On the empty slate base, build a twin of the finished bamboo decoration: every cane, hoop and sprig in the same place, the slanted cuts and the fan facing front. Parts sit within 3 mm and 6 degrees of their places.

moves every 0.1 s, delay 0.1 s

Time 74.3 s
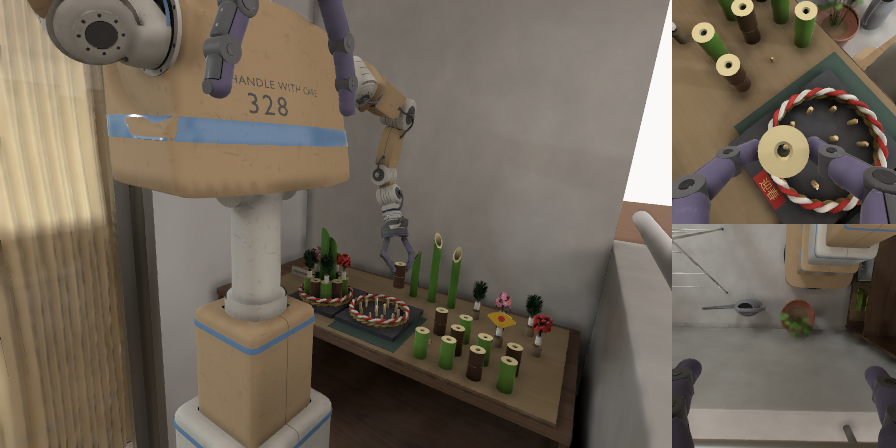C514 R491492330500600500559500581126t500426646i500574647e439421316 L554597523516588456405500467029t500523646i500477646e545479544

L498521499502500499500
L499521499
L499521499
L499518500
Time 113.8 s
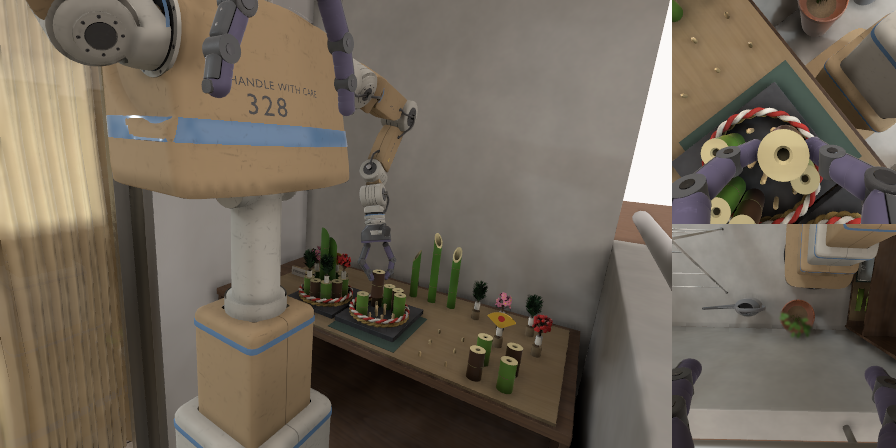C514 R490492331500600500559500581126t500426646i500574647e439421316 L534597503511595469405500467029t500523646i500477646e546481543

hold
hold
hold
L499506498501500499500
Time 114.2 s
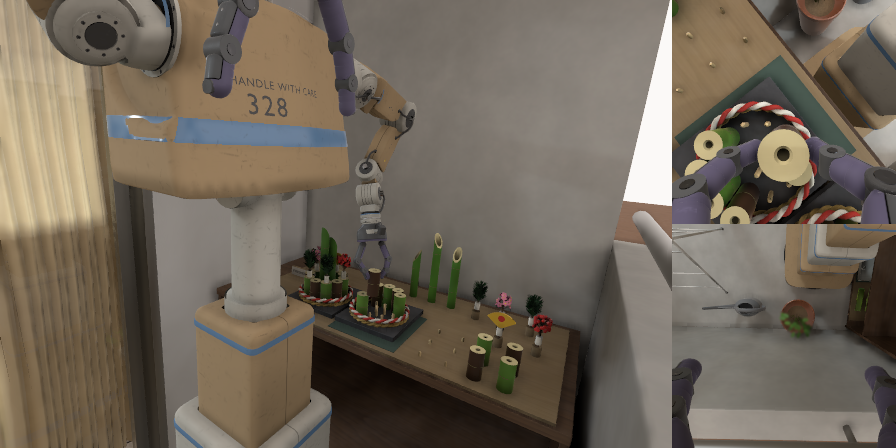C514 R491492331500600500559500581126t500426646i500574647e439421316 L532596504511595469405500467029t500523646i500477646e545481543

L498515498502500498500
L498521499502500498500
L498522500
L497521502e494518497
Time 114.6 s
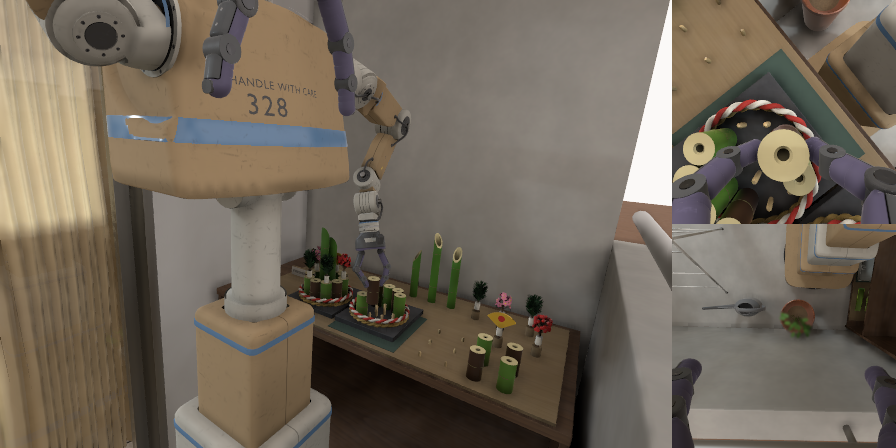C514 R490492331500600500559500581126t500426646i500574647e439421316 L532604504513595471405503467029t500523646i500477646e542487544

L496518503
L498517502
L498518501
L498517500
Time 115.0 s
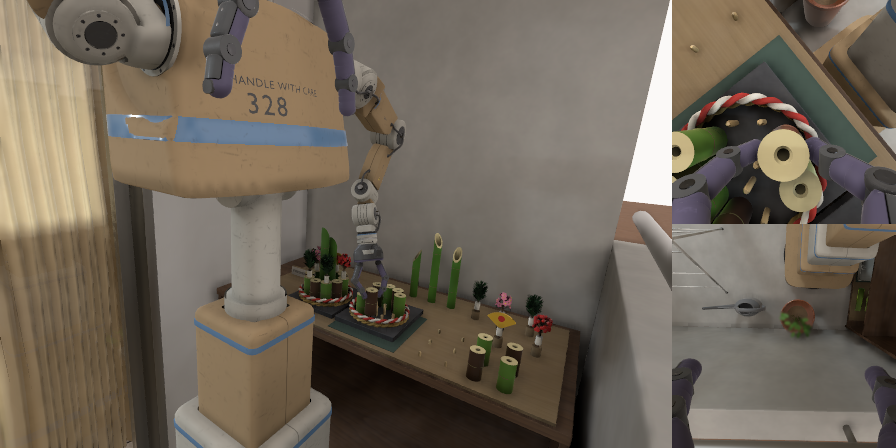C514 R490492331500600500559500581126t500426646i500574647e439421316 L531614505513595471405503468029t500523646i500477646e537496542

L499515500
L499508499
L499502500
L499499500
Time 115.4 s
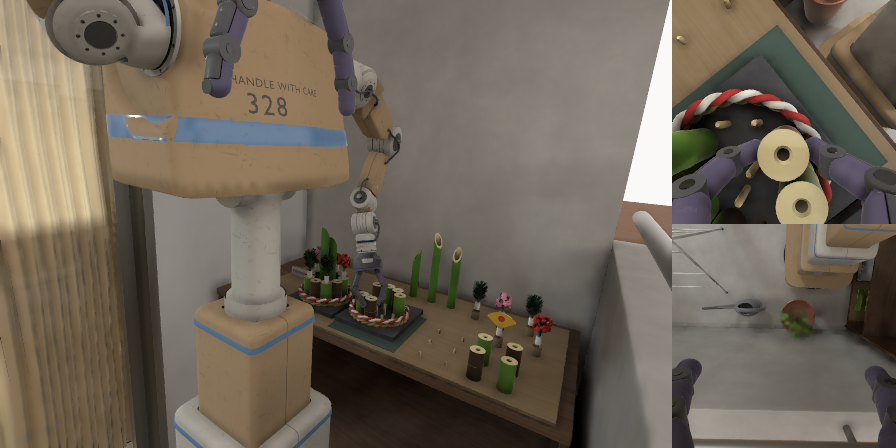C514 R490492331500600500559500581126t500426646i500574647e439421316 L531619505513595471405503467029t500523646i500477646e536500542

hold
Lt500493498i500510497
Lt500498499i500503499
Lt500501500i500499500
Lt500503500i500497500
Lt500505500i500495500
Lt500511500i500490500
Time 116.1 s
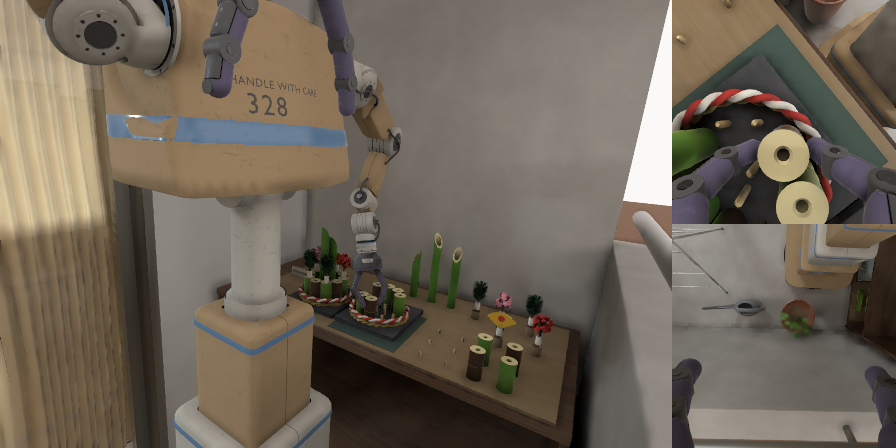C514 R490492331500600500559500581126t500426646i500574647e439421316 L531618505513595471405503467034t500526646i500475646e536500542

Lt500508500
hold
L498497500i500498500
L498487500
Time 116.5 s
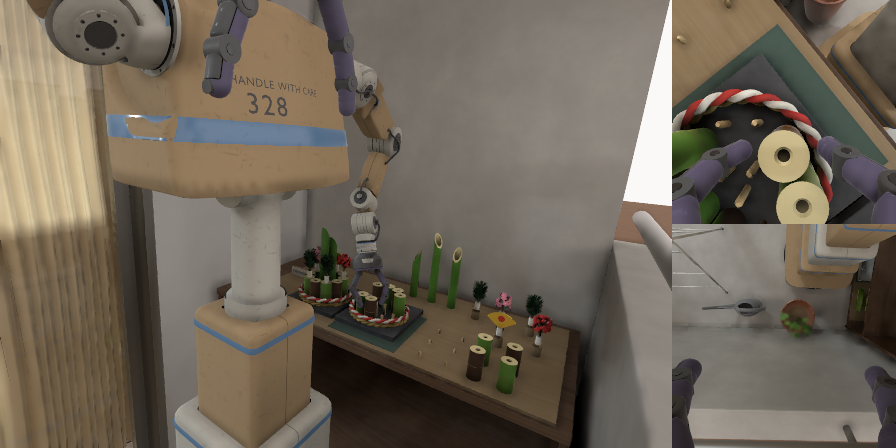C514 R490492331500600500559500581126t500426646i500574647e439421316 L531618505513595471405503467052t500535646i500466646e536500542

L500476499
L508472493501501500500
L516475485501503501500
L527486475501504501500
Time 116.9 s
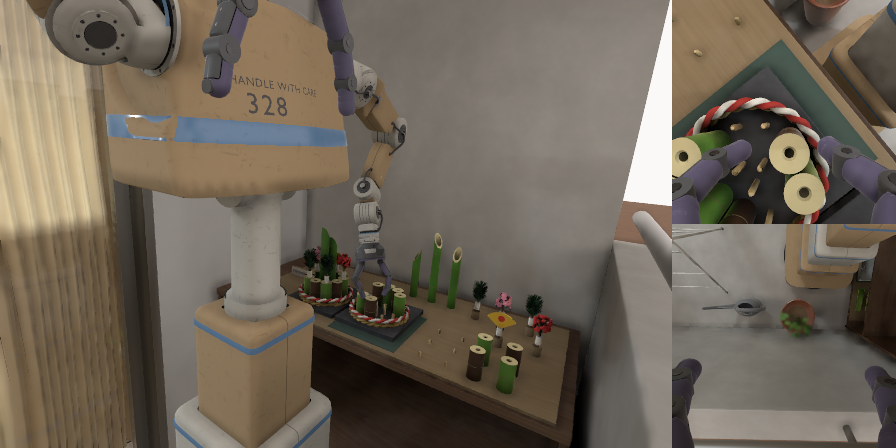C514 R490492331500600500559500581126t500426646i500574647e439421316 L535608501512595472405503469052t500535646i500466646e541491542

L536498467502505501500
L540503464502506501500
L541503463502507502500
L540503463503506502500
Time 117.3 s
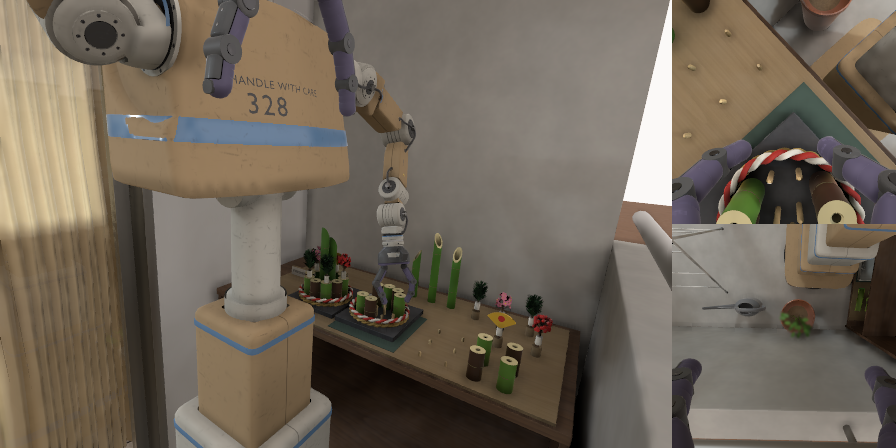C514 R491492331500600500559500581126t500426646i500574647e439421316 L551609486508596474403502478052t500535646i500466646e546495538

L541503463503506501500
L541503462503506501500
L540504463503506502500
L540504463503506501500
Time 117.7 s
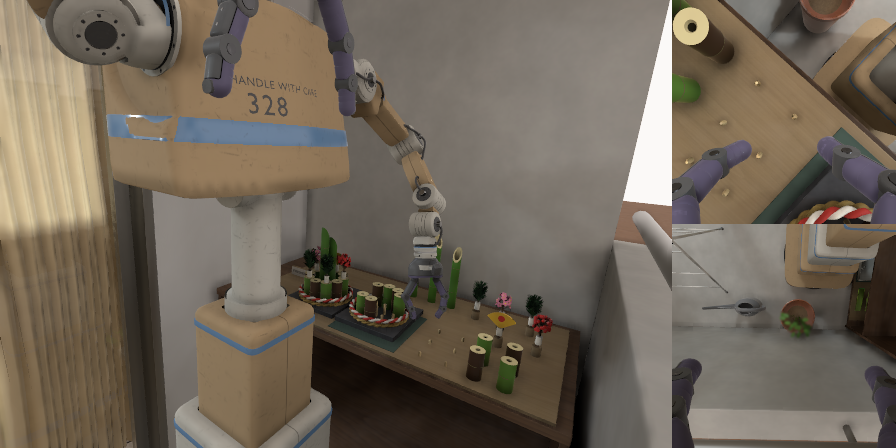C514 R490492331500600500559500581126t500426646i500574647e439421316 L566611472505597476401502485052t500535646i500466646e550503530

L540503463504506501500e522520454
L539503464504506501500e523515449
L537503466503506500500
L527501474502504500500
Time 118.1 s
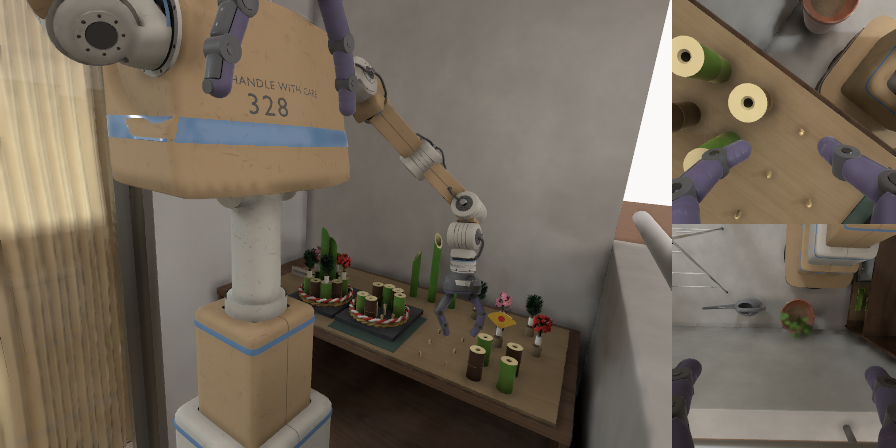C514 R491492330500600500559500581126t500426646i500574647e438421316 L584613456501598480400500494052t500535646i500466646e558512511

L519500481502503500500
L509499491
hold
hold
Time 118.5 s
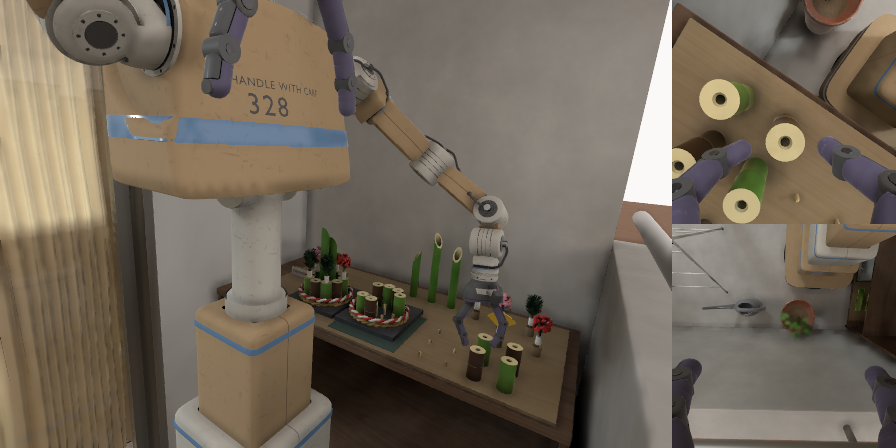C514 R490492330500600500559500581126t500426646i500574647e438421316 L591614449500598482400500498052t500535646i500466646e562514497

hold
L499499500
hold
L499504500t500496500i500505500
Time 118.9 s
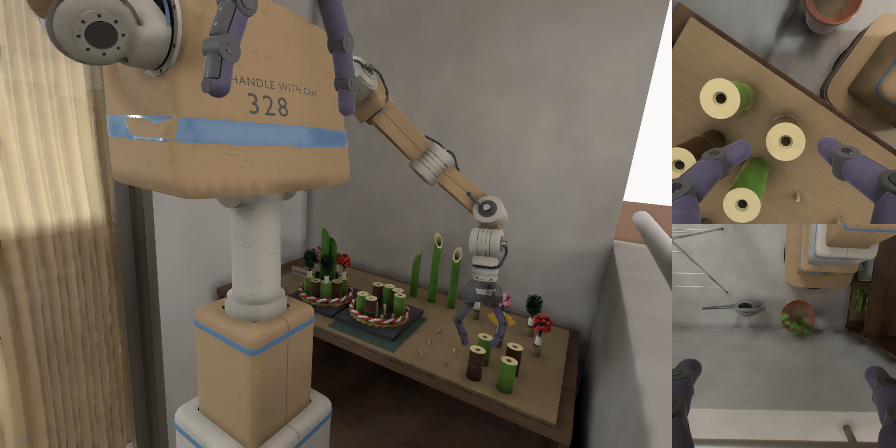C514 R490492330500600500559500581126t500426646i500574647e438421316 L591614449500598482400500498052t500535646i500466646e562514497

L498513500
L498518500t500496500i500505500
L499517501t500496500i500505500
L499511501t500496500i500505500
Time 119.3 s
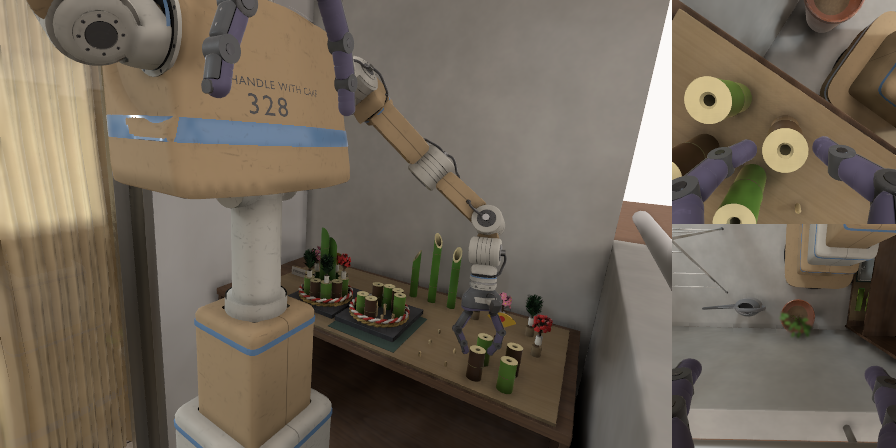C514 R490492330500600500559500581126t500426646i500574647e438421316 L591621449500598482400500498041t500530646i500472646e561517492

Lt500496500i500505500
Lt500496500i500505500
Lt500496500i500505500
Lt500499500i500501500
Lt500497499i500506498
